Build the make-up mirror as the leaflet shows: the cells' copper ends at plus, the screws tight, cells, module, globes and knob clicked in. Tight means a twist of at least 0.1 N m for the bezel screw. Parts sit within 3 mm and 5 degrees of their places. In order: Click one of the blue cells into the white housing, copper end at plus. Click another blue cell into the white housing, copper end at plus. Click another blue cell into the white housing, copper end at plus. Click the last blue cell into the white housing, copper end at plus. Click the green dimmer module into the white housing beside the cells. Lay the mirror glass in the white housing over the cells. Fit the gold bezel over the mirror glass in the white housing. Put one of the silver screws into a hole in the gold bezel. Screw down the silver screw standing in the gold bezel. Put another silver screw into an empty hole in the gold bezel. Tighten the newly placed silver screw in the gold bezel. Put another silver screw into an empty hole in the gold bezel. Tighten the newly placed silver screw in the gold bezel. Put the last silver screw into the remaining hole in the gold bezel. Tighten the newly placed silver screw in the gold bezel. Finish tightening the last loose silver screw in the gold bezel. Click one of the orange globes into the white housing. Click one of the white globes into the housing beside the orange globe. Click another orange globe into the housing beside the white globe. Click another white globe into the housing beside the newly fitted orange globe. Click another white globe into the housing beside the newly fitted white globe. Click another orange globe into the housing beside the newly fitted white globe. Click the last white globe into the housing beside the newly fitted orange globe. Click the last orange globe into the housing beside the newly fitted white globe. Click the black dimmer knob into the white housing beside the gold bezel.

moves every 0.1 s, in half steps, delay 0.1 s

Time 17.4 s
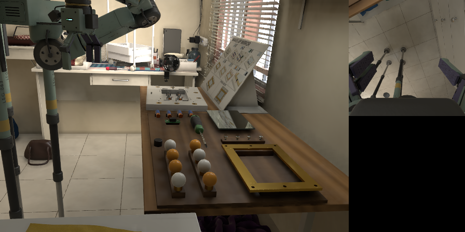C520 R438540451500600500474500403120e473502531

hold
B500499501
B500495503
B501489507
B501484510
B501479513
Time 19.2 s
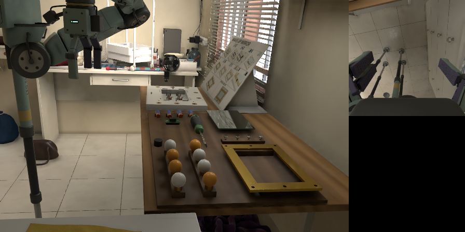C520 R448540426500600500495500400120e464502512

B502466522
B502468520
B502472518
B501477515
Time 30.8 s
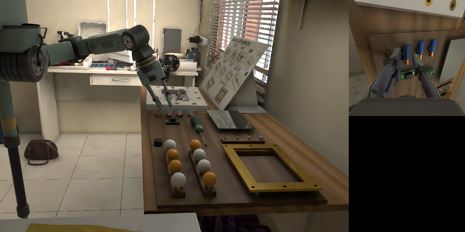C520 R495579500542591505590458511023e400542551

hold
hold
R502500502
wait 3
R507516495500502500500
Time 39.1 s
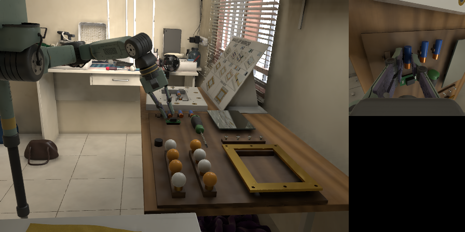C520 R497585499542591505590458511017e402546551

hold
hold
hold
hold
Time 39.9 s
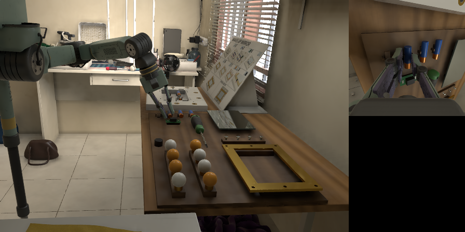C520 R497585499542591505590458511016e402546551

hold
hold
hold
hold
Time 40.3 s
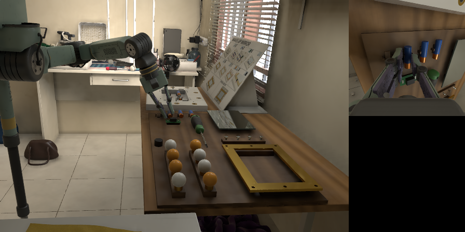C520 R497585499542591505590458511016e402546551

hold
hold
hold
hold
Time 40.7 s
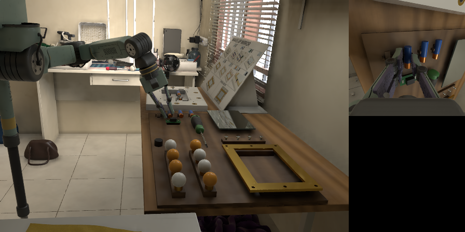C520 R497585499542591505590458511016e402546551

hold
hold
hold
hold
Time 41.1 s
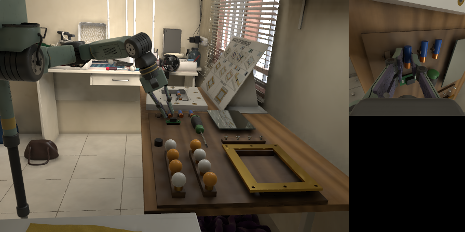C520 R497585499542591505590458511016e402546551

hold
hold
hold
hold
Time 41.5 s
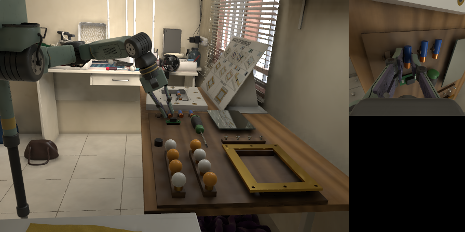C520 R497585499542591505590458511015e402546551

hold
hold
hold
hold
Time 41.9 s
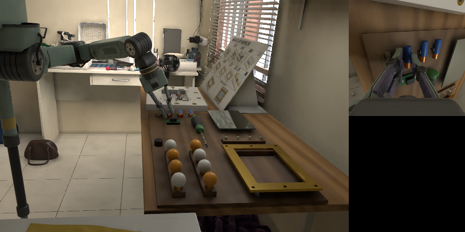C520 R497584499542591505590458511015e402546551

R500502500500500500500
hold
R502502500
hold
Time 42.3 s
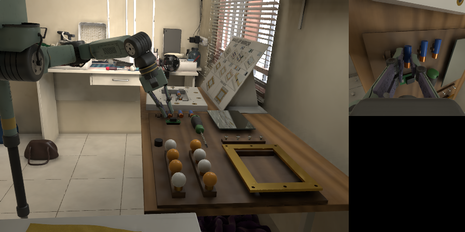C520 R497584499542591505590458511014e402546551

hold
R500508500500500502517
hold
R502508500
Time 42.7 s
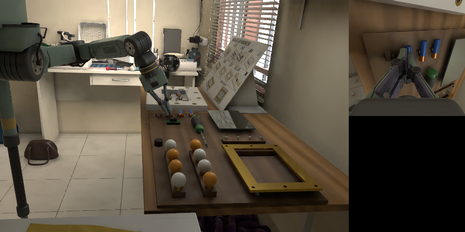C520 R497584499542590505590457511004e402546551

hold
hold
hold
hold
hold
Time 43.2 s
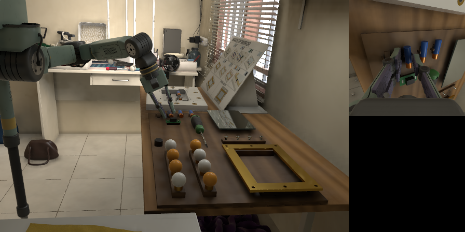C520 R498585499542591505590458511023e402546551

hold
hold
R498500498
hold
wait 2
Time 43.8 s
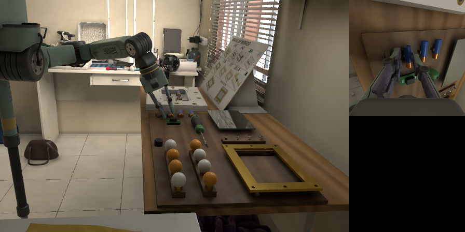C520 R497585499542591505590458511023e402546551

R499502506
R500504512500500500477
hold
hold
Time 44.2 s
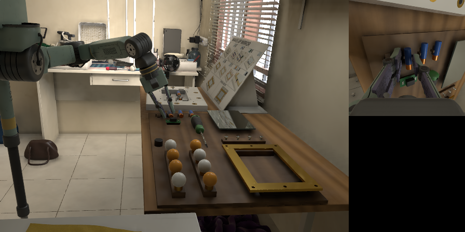C520 R497585500542591505590458511021e401546551

R500500500
hold
hold
hold
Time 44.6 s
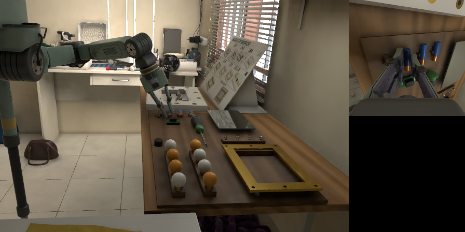C520 R498585500542590505590457511013e401546551

hold
R495486495499500506500
R488474488499500514500
R480478478497500524500
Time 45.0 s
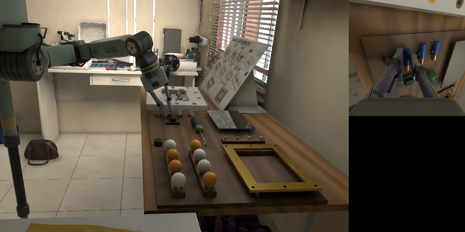C520 R497583500539592504591460511013e402545551

R475492471496500532500
R472502468495500536500
R472502466497500538500
R475506471498500534500
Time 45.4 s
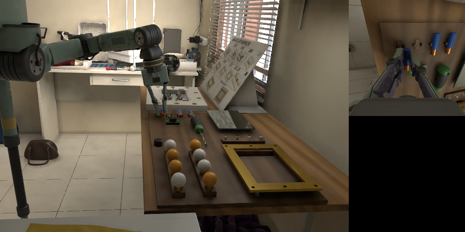C520 R491581493517599502598483512013e411538549

R480510476497500528500
R487518485497500516500
R495522495499500506510
R500514500500500500508
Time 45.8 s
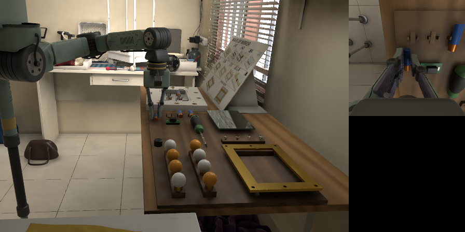C520 R487584489500600500599500512013e419536547

hold
R500500500
hold
hold
R501502494
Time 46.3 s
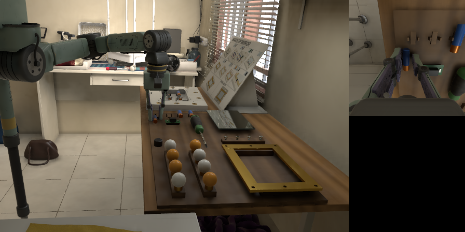C520 R488585489500600500599499512021e419537547

R502502490500500500479
hold
hold
hold
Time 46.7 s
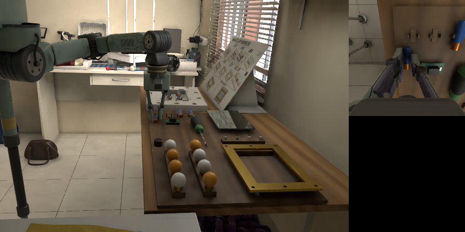C520 R488586488500600500599500512014e420537546

hold
hold
hold
hold
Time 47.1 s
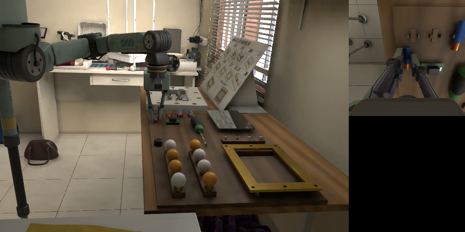C520 R488586488500600500599499512014e420537546

R500470500
R500440502e494442497
R506430523501500496500e482436499
R515440550500502492500e466464506
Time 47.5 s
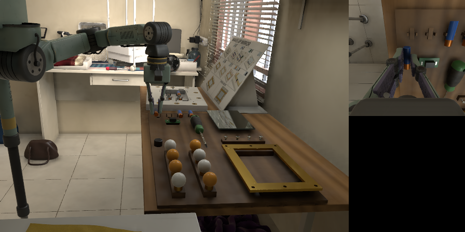C520 R488577488501600501599499511014e420531546

R522466576500502488500
R527488593503502484500
R528500597503502482500
R528500597501502482500
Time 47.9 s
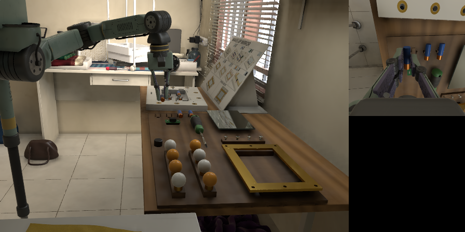C520 R493571505511599501599489510014e411528548

R528500597501500482500
R530500599503500482500
R528500599503502482500
R528500597504502480500
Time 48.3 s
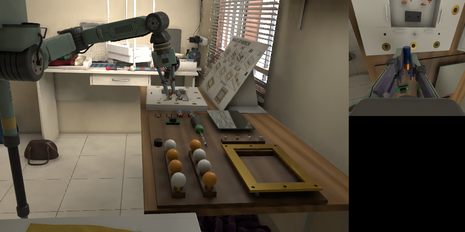C520 R499571527523597502597477509014e402533550

R529500601502502480500
R528500599501502482500
R529508595503500482500
R526518586503500482500
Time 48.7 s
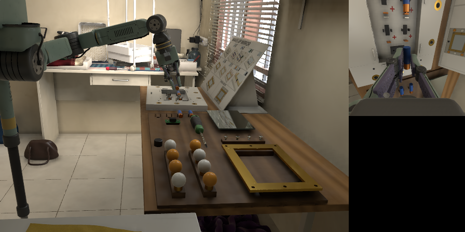C520 R505571548536593502593464507014e397538551

R517534552
R506544520
R502532500502500498500
hold
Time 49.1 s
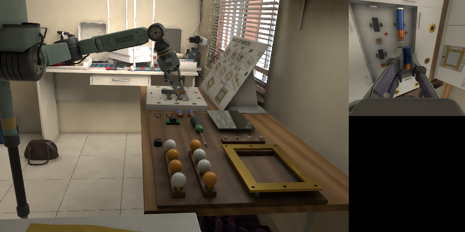C520 R508578558542591503591458506014e395544551

hold
R500500500
R500504500
R500518502
R500532502
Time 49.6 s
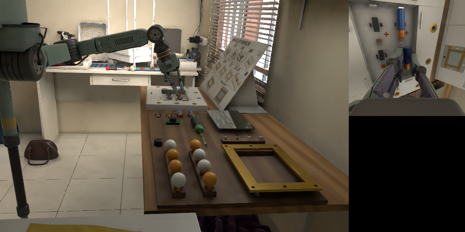C520 R508579558542591503590458506014e395545551

R500532500
R500524500
R498518500
R500520500
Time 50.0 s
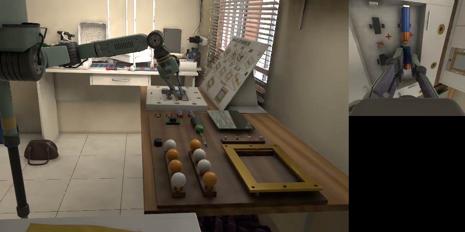C520 R508585558543590503590457506014e394548551

hold
R500512500
Re504512499
hold
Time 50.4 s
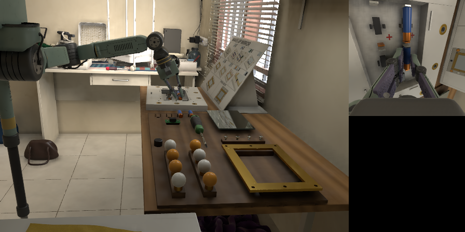C520 R508586558543590503590457506014e393549551

hold
R500506500
R500500500498500502510
R500500500498500502506
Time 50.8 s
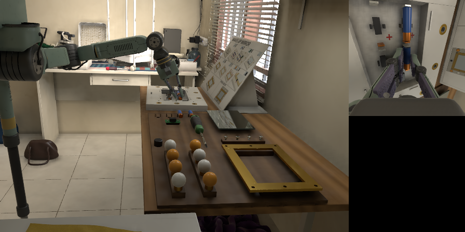C520 R508586558543590503590457506014e394550551

hold
hold
hold
hold
R496466499
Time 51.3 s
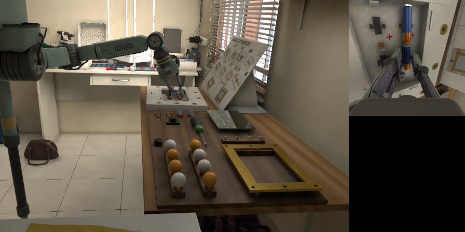C520 R508586558542591502590458507020e394549551

R491434494500500500503
R492426468
R496444438500498500500
R499470412
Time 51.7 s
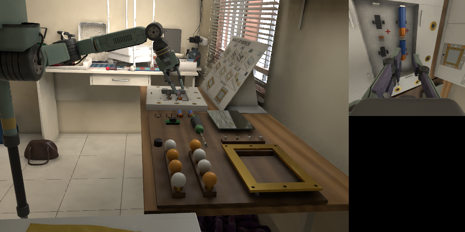C520 R507575555543590503590457507023e394544551

R496490395500498500500
R495500389500496500500
R497500389
R497500387500498502500
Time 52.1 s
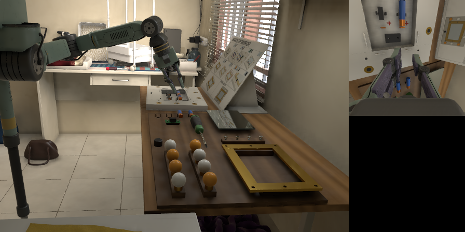C520 R506571534543590504590457509023e395540551

R494502391498498502500e540492495
R495508389498498500500
R497516400
R499534433
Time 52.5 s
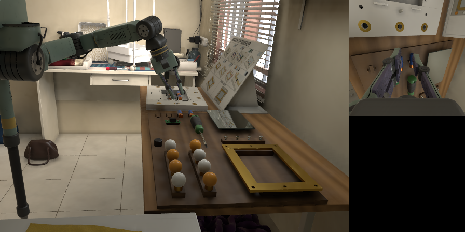C520 R505571510542590505590457510023e403537551

R499548471
R499536494
hold
hold
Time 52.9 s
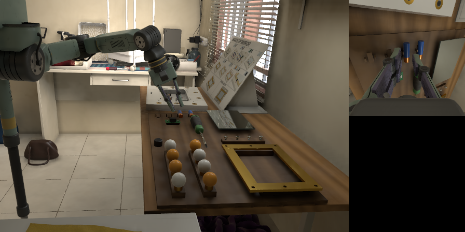C520 R505579501542590505590457511023e407540550

hold
R508516502
R516530501
R516530501
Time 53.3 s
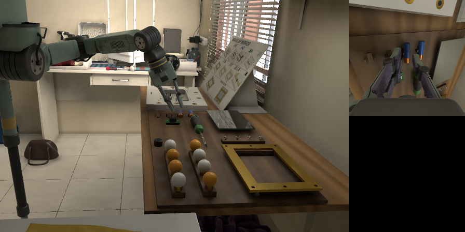C520 R505580501542590505590457511023e407540550

R510520502
R504510501
R500504500
hold
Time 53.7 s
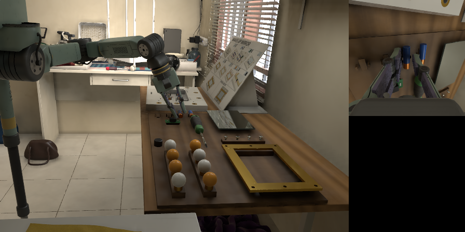C520 R508585501542590505590457510023e408543550

R500500500500500502477
R500500500
hold
hold
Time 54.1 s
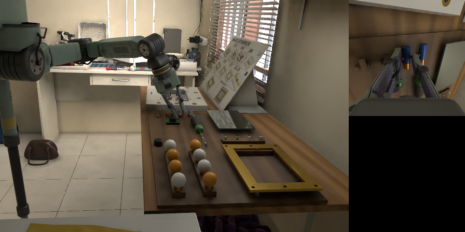C520 R508585501542591505590458511018e409542550

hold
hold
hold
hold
